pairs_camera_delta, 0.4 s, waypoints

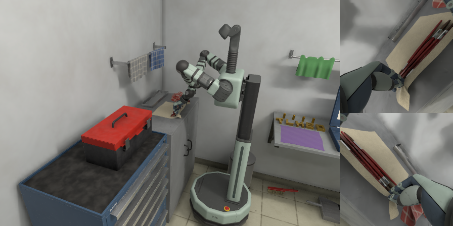R 133 -88 1988, 0 90 43, -92 -16 35, 0, tips 14 34 105, 21 41 105, 5 40 106, -11 38 102. L 60 -8 1820, 0 90 43, 94 15 -31, 0, tips 13 -37 105, 19 -40 105, 6 -38 106, -10 -38 103. Base. Camera 1734, 2 -90 -44

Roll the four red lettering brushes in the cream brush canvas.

R: position x=-19 y=-6 z=+5 rotation rx=-2.8 ry=+2.3 rz=-7.0 thumb thumb_x=+1 thumb_y=+23 thumb_z=-10 index index_x=-5 index_y=-12 index_z=-6 middle middle_x=-1 middle_y=-7 middle_z=-4 ring ring_x=+0 ring_y=+0 ring_z=+0 | L: position x=-17 y=-6 z=+4 rotation rx=-2.9 ry=+3.2 rz=-6.8 thumb thumb_x=+3 thumb_y=-24 thumb_z=-11 index index_x=-3 index_y=+12 index_z=-6 middle middle_x=-1 middle_y=+7 middle_z=-5 ring ring_x=+0 ring_y=-1 ring_z=+0 | base forward=+0 left=+0 turn_left=+0.0
